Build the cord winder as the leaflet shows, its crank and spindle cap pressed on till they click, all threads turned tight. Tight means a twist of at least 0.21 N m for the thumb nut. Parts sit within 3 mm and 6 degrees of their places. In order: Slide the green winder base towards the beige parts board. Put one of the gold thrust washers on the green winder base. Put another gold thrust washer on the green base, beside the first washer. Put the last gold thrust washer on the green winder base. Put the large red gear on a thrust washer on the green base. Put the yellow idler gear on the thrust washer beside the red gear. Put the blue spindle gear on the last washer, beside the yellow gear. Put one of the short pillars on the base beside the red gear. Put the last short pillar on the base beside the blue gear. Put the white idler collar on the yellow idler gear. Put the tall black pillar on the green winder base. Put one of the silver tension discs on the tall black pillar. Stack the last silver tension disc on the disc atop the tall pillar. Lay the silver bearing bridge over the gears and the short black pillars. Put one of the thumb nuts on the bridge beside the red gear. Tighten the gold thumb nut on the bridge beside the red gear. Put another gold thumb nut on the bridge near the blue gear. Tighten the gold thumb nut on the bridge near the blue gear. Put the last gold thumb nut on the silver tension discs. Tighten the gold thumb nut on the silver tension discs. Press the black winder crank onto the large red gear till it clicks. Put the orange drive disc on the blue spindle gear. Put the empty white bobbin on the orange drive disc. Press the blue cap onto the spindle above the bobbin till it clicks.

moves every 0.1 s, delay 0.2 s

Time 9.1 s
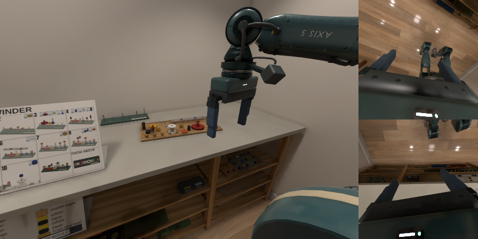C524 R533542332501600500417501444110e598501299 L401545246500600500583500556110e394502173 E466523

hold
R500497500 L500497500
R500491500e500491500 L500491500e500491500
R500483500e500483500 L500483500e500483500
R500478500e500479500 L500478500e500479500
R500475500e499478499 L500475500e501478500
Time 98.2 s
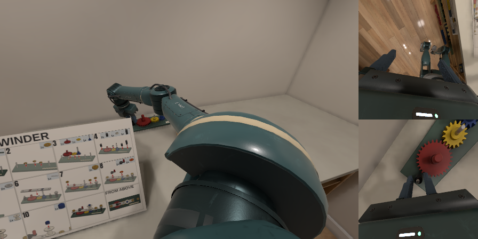C535 R437614418511595530594500466028e489551356 L407542193500600500542500591110e440498126 E434534

R510467498500502500500
R523470495500504500506
R539481490501508499500
R552493487502511499500
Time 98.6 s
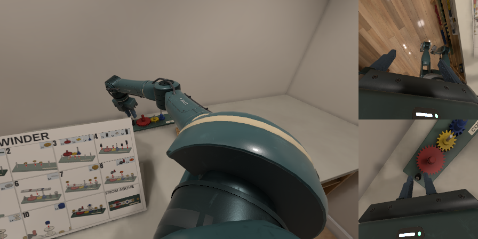C534 R442601417511595529593500463028e498545360 L407542193500600500542500591110e440498126 E434534

R561500485501513499500
R565502484501514499500
R566503483501514499500
R565504483501513499500
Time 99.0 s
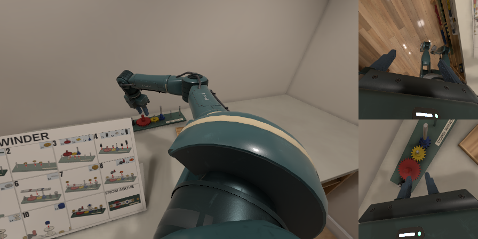C535 R464599410517594529586500449034e525544362 L407542193500600500542500591110e440498126 E434534

R565504483500513498500
R565503483500514498500
R565503483501514499500
R565504483501514499500e549500474 Le500500500
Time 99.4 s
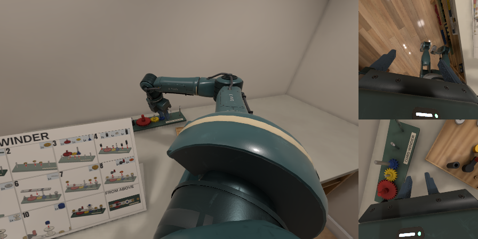C535 R492601402524593527574500433034e550544357 L407542193500600500542500591110e440498126 E434534

R566504482500514498500e547502471
R565504482500514498500e543500468
R564503483500513498500e540498465
R565503482500513498500e537498462
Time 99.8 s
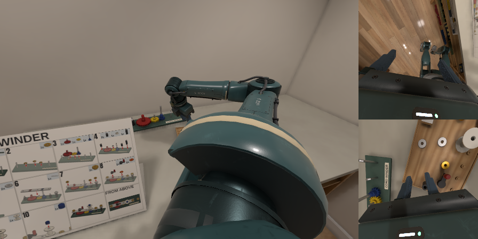C535 R524603392531593522556501417034e571543344 L407542193500600500542500591110e440498126 E434534

R564503482500513498500e534498460
R563503483501513498500e530496458
R564503482501514498500e525496459
R562503482500513498500e520496461
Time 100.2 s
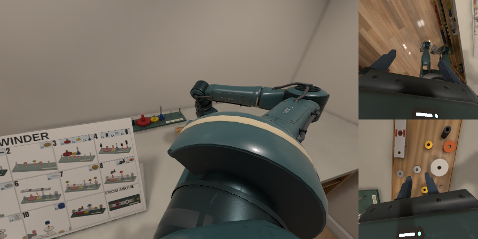C535 R549604385536592516541500409034e586542325 L407542193500600500542500591110e440499126 E434534

R557505484500512499500e516496464
R546509487500510499500e510499474
R530513492500506499500e505502486
R515513497500503499500
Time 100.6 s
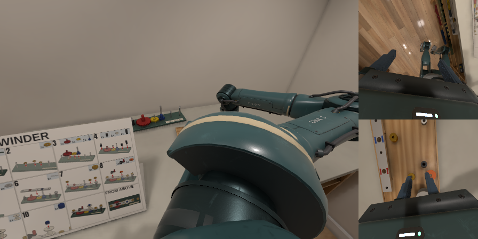C534 R577606376540591509521500402034e593541310 L407542193500600500542500591110e440498127 E434534

R506511499
R501507500
hold
hold
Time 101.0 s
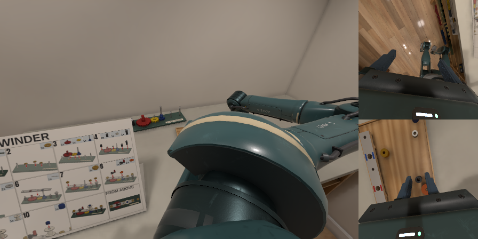C535 R581612375541591508518500402034e594543308 L407542193500600500542500591110e440499126 E434534

hold
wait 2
R498504500
R497509501
R498515502
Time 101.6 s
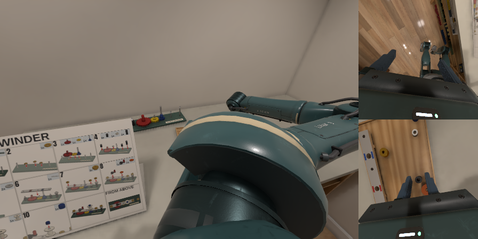C534 R581613375541591508518500402034e594543309 L407542193500600500542500591110e440499126 E434534

R499517501500500500492
R500514501
R500509500500500500476
R499504500
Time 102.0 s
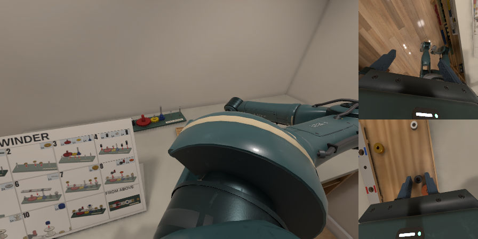C535 R580619375542591507518500402026e593544311 L407542193500600500542500591110e440499126 E434534

hold
hold
R500500500e501505497
R500492500e502500496
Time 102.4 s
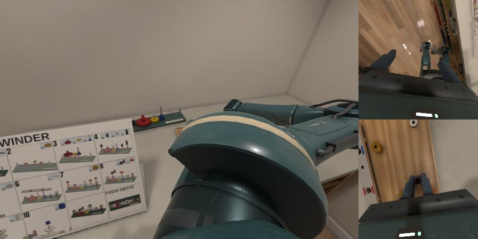C534 R580620375542591507518500402018e593544312 L407542193500600500542500591110e440499126 E434534

R500480500e502494496
R498469500500499500500e502490496 Le500500500
R494464504500497500500e500488499
R482470512500491499500e497492508
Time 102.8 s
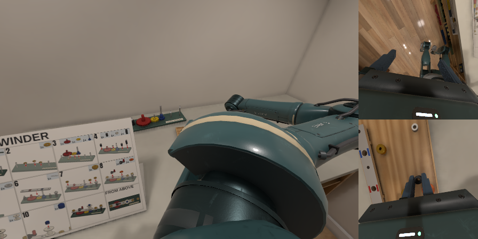C535 R580611376541591508519500402018e593542309 L407542193500600500542500591110e440498126 E434534

R470479520500485499500
R459489528500479500500
R450495535500475500500e483501536
R446498537500474500500e481503536
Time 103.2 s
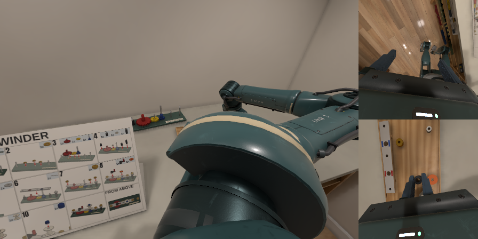C535 R568601384539591517540500408018e590539317 L407541193500600500542500591110e440498127 E434534

R447498536500474500500e479501534
R446497535500473500500e477504533
R446497535500473501500e475502531
R446498535500473501500e473503530
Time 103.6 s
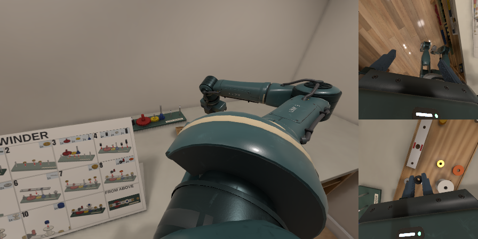C535 R544600401529591530573499432018e581541333 L407542193500600500542500591110e440498126 E434534

R446498535501473500500e472506528
R445497535501473500500
R446498535501473500500
R445498535500473501500
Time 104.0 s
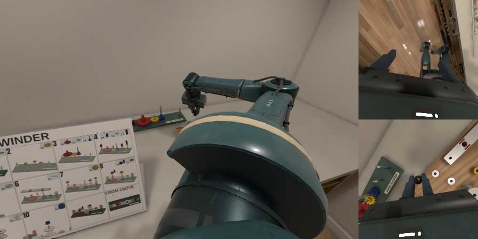C535 R520599417514591539594499467018e567543346 L407542193500600500542500591110e440499126 E434534

R447498533500474501500
R453499529501477501500
R462501524501481501500
R476505515501488500500
